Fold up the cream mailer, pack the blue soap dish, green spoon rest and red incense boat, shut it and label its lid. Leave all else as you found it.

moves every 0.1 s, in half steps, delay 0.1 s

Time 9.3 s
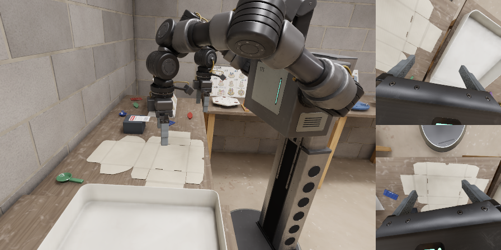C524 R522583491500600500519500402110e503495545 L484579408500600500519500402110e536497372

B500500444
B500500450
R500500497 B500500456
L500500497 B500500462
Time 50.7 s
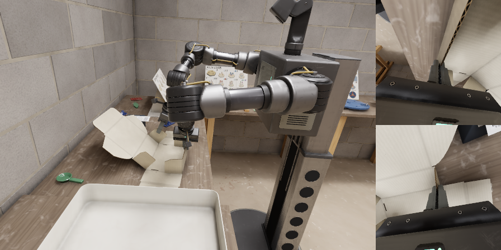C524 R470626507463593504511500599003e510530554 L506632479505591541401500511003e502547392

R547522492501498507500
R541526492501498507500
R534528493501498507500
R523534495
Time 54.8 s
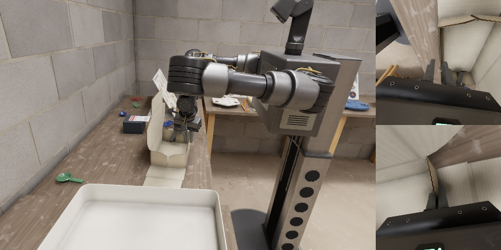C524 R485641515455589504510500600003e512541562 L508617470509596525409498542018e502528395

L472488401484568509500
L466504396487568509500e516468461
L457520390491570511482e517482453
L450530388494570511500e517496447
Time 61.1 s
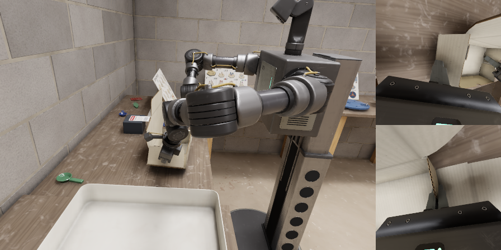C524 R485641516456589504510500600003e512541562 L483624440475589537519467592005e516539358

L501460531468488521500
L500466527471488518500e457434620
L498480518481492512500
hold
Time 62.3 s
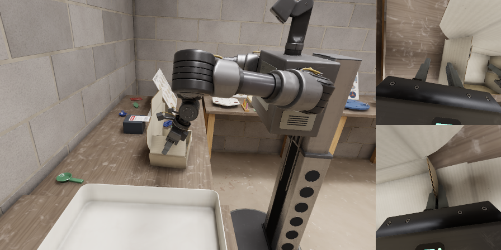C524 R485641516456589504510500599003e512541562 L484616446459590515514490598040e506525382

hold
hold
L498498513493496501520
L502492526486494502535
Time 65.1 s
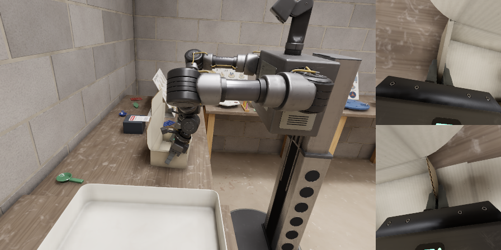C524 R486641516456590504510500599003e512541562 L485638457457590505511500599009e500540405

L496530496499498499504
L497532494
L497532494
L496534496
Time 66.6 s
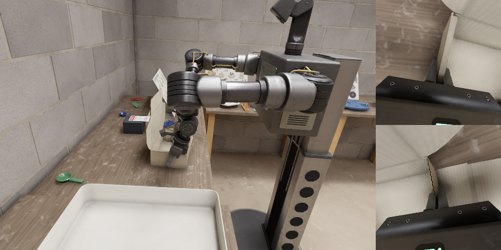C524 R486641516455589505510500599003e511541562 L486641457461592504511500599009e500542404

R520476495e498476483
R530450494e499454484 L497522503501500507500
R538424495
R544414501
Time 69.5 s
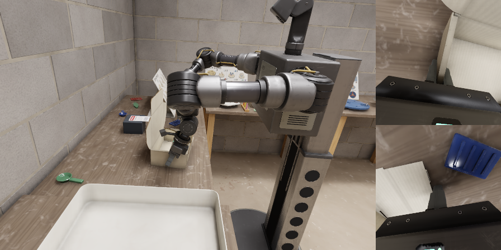C524 R499644560500600501514499599000e530541599 L486641457461592505512500599009e500542405

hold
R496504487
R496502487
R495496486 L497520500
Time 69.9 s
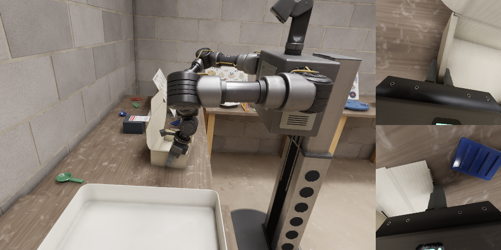C524 R499644558500600502514498599000e529541598 L486641457461592505512500599009e500542405

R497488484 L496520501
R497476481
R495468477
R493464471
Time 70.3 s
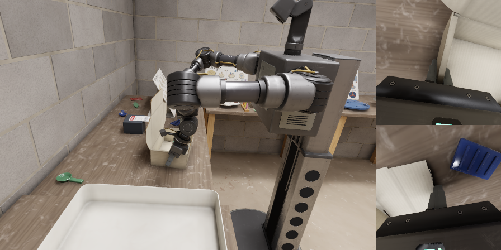C524 R499642558500600502514498599000e528540598 L486641457461592504512500599009e500542404

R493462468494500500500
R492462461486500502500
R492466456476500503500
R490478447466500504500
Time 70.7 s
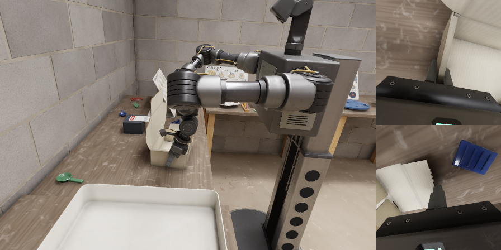C524 R499634555500600500514500599000e529535598 L486641457461592504512500599009e500542405

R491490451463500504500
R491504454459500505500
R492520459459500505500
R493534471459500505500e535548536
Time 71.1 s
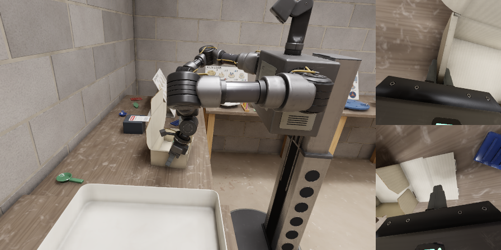C524 R497631544497597475513525596000e534538604 L486641457461592504512500599009e500542405

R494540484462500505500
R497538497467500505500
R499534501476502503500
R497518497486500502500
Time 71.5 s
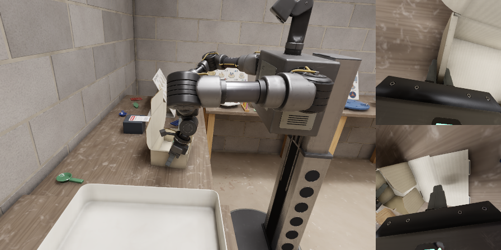C524 R496638540494587451512549586000e541548611 L486641457461592504512500599009e500542405

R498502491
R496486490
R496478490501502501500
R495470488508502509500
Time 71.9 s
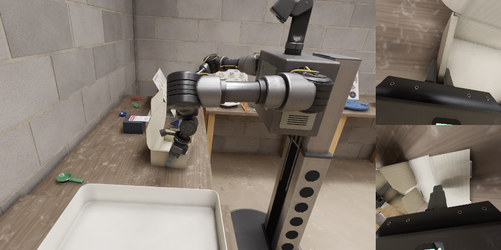C524 R497639539493584446511554583000e543550612 L486641457461592504512500599009e500542405

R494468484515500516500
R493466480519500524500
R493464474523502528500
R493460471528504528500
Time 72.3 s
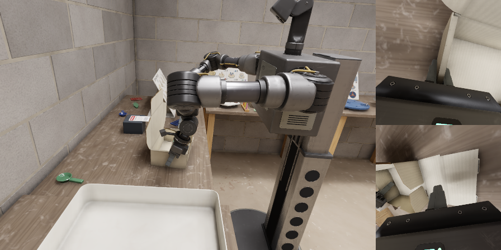C524 R496632536483587453506548587000e543546612 L486641457461592504512500599009e500542405

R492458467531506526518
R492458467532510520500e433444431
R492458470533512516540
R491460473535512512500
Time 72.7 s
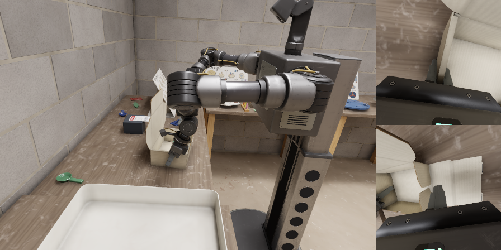C524 R495624530466590473503530595003e534538604 L486641457461592504512500599009e500542405

R494468476533512510500
R495482486522508507500
R496496496510504502500
hold
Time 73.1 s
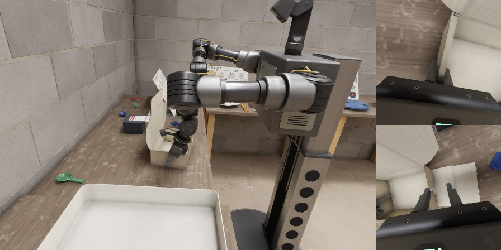C524 R494616525457590494508510599040e521526583 L486641457461592505512500599009e500542405

R497504503
hold
R500504527504502486460
R507510582509504462500
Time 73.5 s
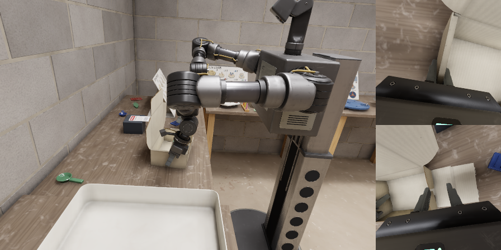C524 R494617525457590496509509599040e520526582 L486641457461592504512500599009e500542405

R514520622508506449500
R516532634504504451500
R515546621501502459500e542520562
R511558598499500469500e528526540
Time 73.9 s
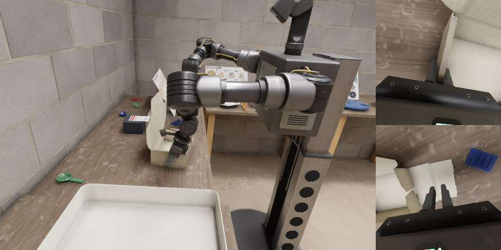C524 R497620546484599501514501599008e528526596 L486641457461592504512500599009e500542405

R507564567498500480500
R502568536
R499554511500500497500
R497530500
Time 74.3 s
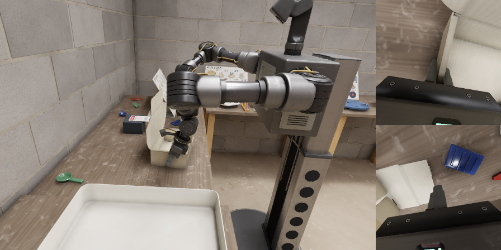C524 R499633561500600500514500599000e532533602 L486641457461592504512500599009e500542405

hold
R497502500
hold
hold
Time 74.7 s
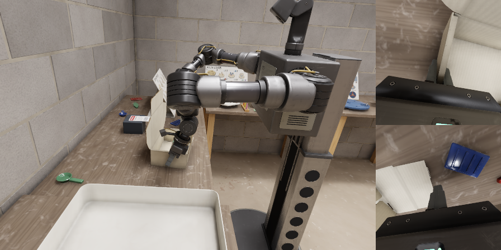C524 R499636561500600500514500599000e531536601 L486641457461592504512500599009e500542405

hold
R496524496
R493544493
R495546494
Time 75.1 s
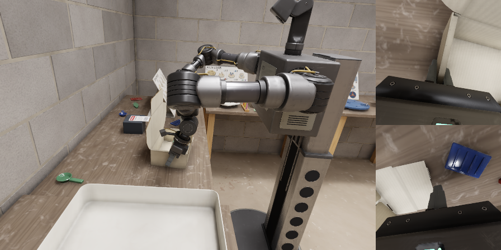C524 R499639560500600500514500599000e531536601 L486641457461592504512500599009e500542405

R496528498501498501500
R499516499
R499510499
R498506491
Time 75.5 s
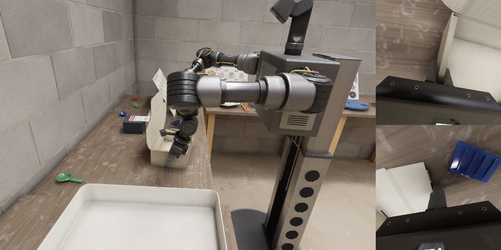C524 R499644560500600500513500599000e530541599 L486641457461592504512500599009e500542405

R495504486
R495502483
R496502487
R496502487
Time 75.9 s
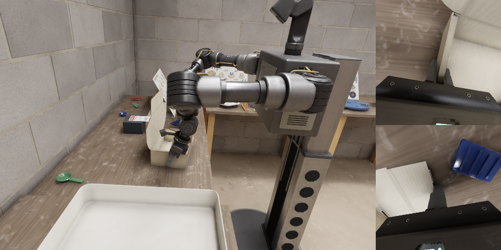C524 R498644558500600501513499599000e529541598 L486641457461592504512500599009e500542405

hold
hold
R495502486
R495500483
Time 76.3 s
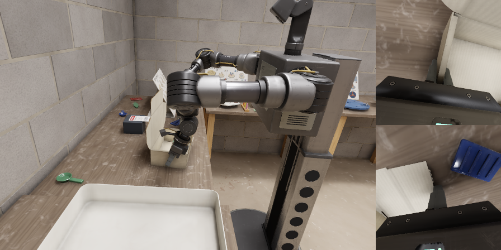C524 R498644558500600502513498599000e528541597 L486641457461592504512500599009e500542405

R495498483
R495494483
R495486483
R495480480
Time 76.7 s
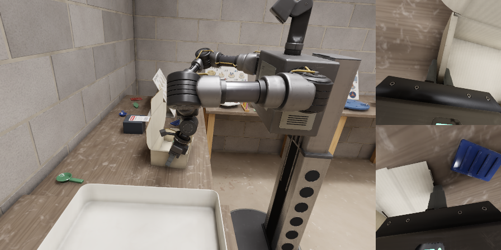C524 R498644558500600502514498599000e528541597 L486641457461592504512500599009e500542405

R495474477
R494470476
R494468473
R494468470494500500500
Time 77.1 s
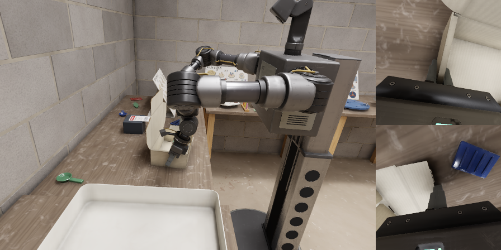C524 R498638556500600502513498599000e528538597 L486641457461592504512500599009e500542405

R493468466484500501500
R492472464477500502500
R493484471e513492518
Re503496503
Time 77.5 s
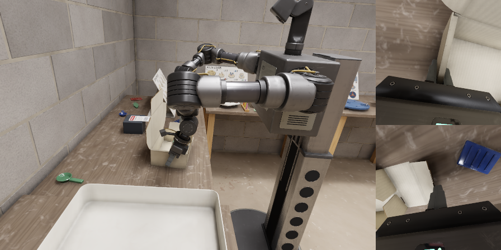C524 R498631552499600494513506599000e530534599 L486641457461592504512500599009e500542405

hold
hold
hold
R494504473481500503500
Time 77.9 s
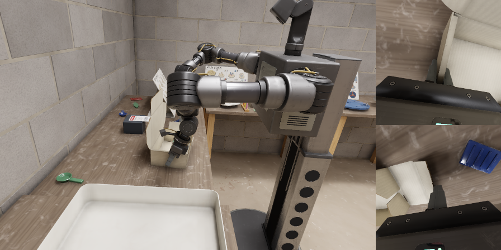C524 R498630551499600493513507599000e530533599 L486641457461592504512500599009e500542405

R491502454466500504500
R493510450460500504500
R491520457459500505500
R493534468459500505500
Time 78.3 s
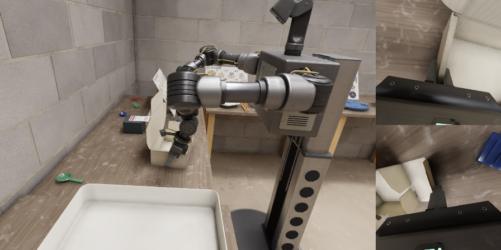C524 R497631543497596472512528595000e534537604 L486641457461592504512500599009e500542405

R494542484462500505500
R496540496467500505500
R497534500476502503500
R497518494486500502500
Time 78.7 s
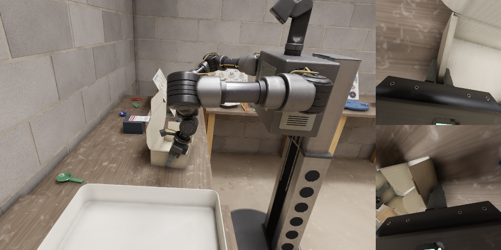C524 R496639541493586450511551585000e542548611 L486641457461592504512500599009e500542405

R496504487
R495488486e493488495
R497478484501500501500
R495470483508500509500
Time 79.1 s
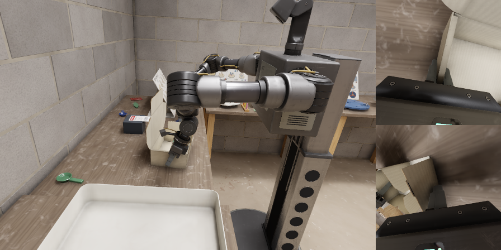C524 R496638540493584446511554583000e543550612 L486641457461592504512500599009e500542405

R495468480515502516500
R494464476519502524500
R493462471523502528500
R492460464528502528500
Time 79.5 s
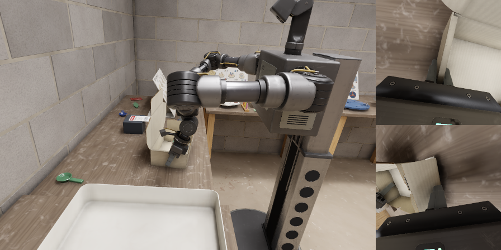C524 R495631536481587456506546588000e543546612 L486641457461592504512500599009e500542405

R492456461531506526518
R492454464532508520500
R492456470533510516540
R493460471536512513500e418428385
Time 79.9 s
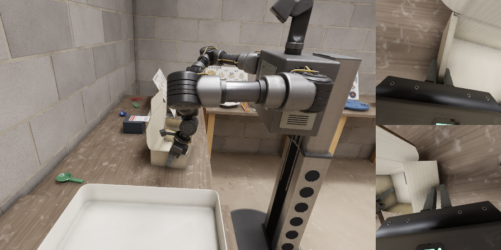C524 R494622530464590476504527596018e534538604 L486641457461592504512500599009e500542405

R491466473535512512500e423430373
R492478483522508507500e452454408
Re482476459
hold
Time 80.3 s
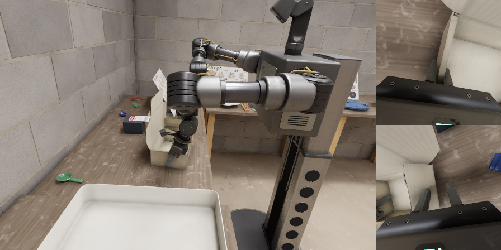C524 R494616525457590495509510599040e521526584 L486641457461592505512500599009e500542405

hold
hold
hold
hold
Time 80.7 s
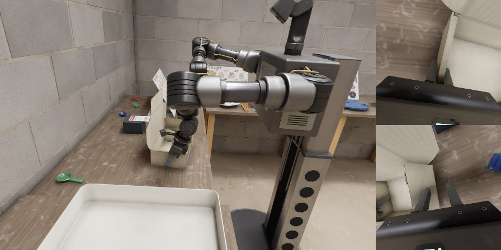C524 R494616525457590495509509599040e520525582 L486641457461592504512500599009e500542405

R496500501
hold
hold
R496502498
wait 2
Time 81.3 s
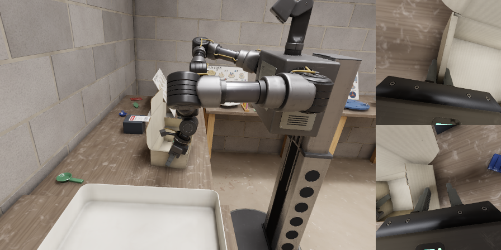C524 R494616525457590495509509599040e520525582 L486641457461592504512500599009e500542405

R496496487507504499520
R496492474514506498535
R495496464514506498500e471468411
R493504466511506498500e477470415
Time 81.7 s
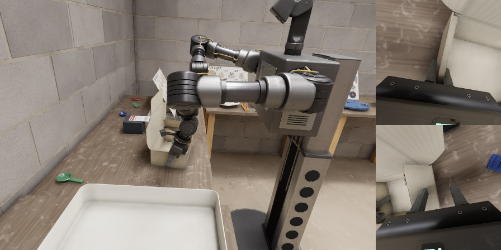C524 R493615522458591502511503599061e517523575 L486641457461592504512500599009e500542405

R492510464e482484430
R492518461e484504444 L496520501
R493528466e487520458
R493536471
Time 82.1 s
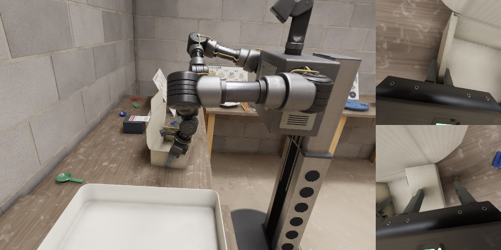C524 R492617515458591506514500599074e513519561 L486641457461592504512500599009e500542405

R495540480
R495544486500500500488
R496546490
R497548494500498500471
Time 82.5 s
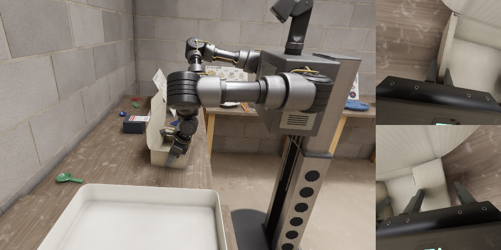C524 R492625511458591506514500599071e511526555 L486641457461592504512500599009e500542405

R497546503
R500546508500500500483
R498544510
R500538506499500499490
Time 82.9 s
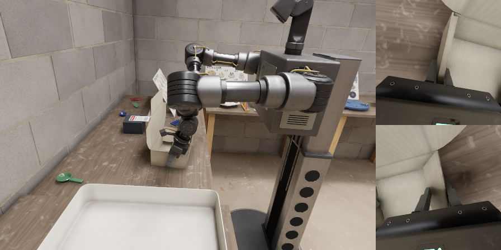C524 R492633512458590506513499599036e510533555 L486641457461592504512500599009e500542405

R498528510499500499490
R500526508499500499490
R498520513500500500472
R498516513
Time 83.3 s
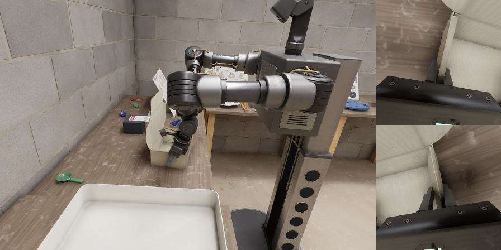C524 R492637514458590506513500599020e511537558 L486641457461592504512500599009e500542405

hold
R497506500
R497506500
hold
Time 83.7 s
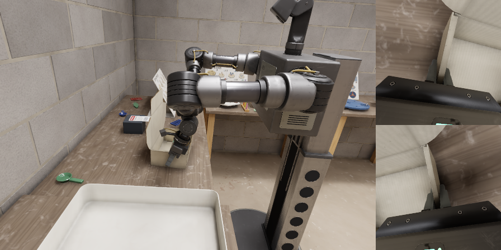C524 R493638515458590505513500599009e511538560 L486641457461592504512500599009e500542405

hold
R497510500501502499504
R497516500
R497524500
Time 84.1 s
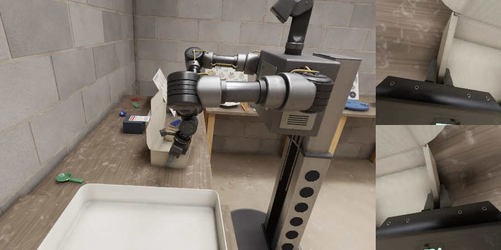C524 R493638515458590506513500599009e511538559 L486641457461592504512500599009e500542405

R497530500
R497532500
R497534500e498520491
R496536501500500500500e499520493
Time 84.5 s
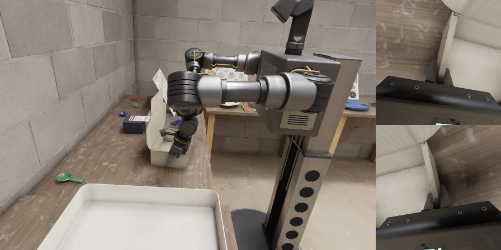C524 R493640515459591506513500599009e511540560 L486641457461592504512500599009e500542405

R494534500
R493532501501500504504
R493528501
hold
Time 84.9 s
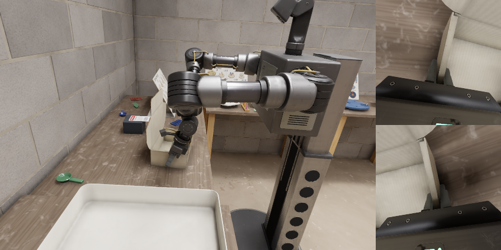C524 R493641515461592506513499599009e511540560 L486641457461592504512500599009e500542405

hold
hold
hold
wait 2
R493532501501502507519 L496526501501498507519
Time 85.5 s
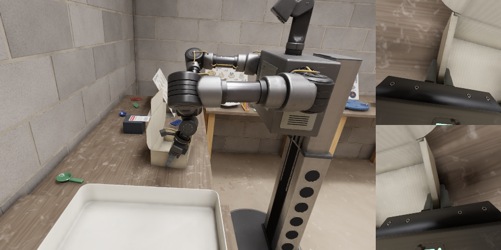C524 R493641515461592505513500599009e511540560 L486641457461592504512500599009e500542405

R493536501 L496532501
hold
R489528502 L494528500
R491510502502502509500 L496508501500498508500
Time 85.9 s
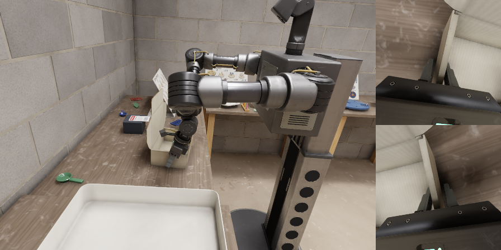C524 R494641515463593504512500599028e511540561 L486641457462593505512500599028e500543404

R499482501504502507500 L503482500500500506500
R516436499 L518438500498500507500e499446517
R536394498502498509540 L536398495498498507540e502414514
R541386506503482503540 L539384478500496506540e509402498
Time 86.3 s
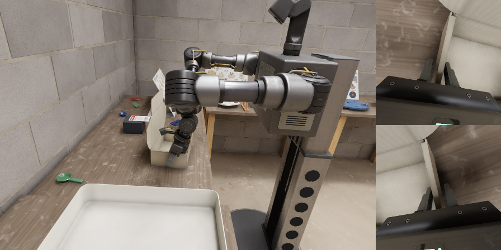C524 R494637515463593505513500599028e511536560 L487637457463593504512500599028e500538405

R527406521501466499540 L525398459501496501540e515412463
R499448541502444493540 L489436429500494497540
R479480554502428490500 L461468406499490496537
R468498564503418489500 L448486388499488493500
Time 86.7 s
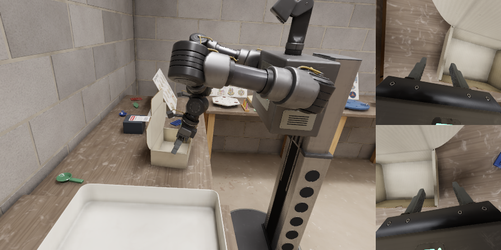C524 R500618518463593497490499600072e516521571 L492617449462592504510500600065e503521397

R470496565505414490500 L446484384500488494500
R473496568506414492500e558506588 L448484383500488494500
R473496568506412492500e545496559 L448484383500488494500e548496398
R471496569506412492500e528492534 L446484384500488494500e548494413
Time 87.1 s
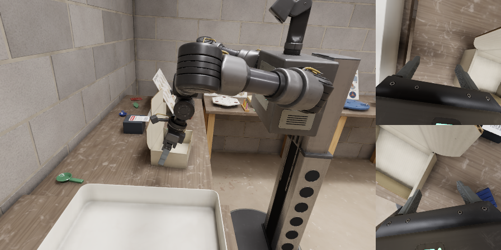C524 R494617532477596483436498577088e529524596 L481613426466594501501500600087e510521372

R471498569507414493500e515488513 L444484384500488494500e546496423
R480500550504440496500 L444486381500488494500e544504433
R491500519501474499500 L446486384500488494500e540502445
R500500503 L448484383500488494500e530498462
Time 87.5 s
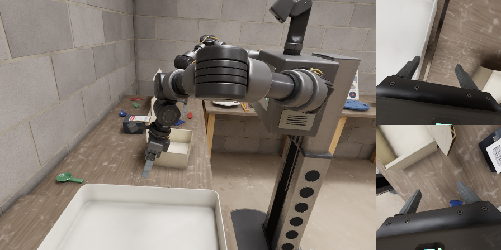C524 R489616545492597478405500532088e533522600 L470610402470595498493499600087e520520355

L448484386499488496500
L446484384499488496500
L446484384500488494500
L446484384500488494500
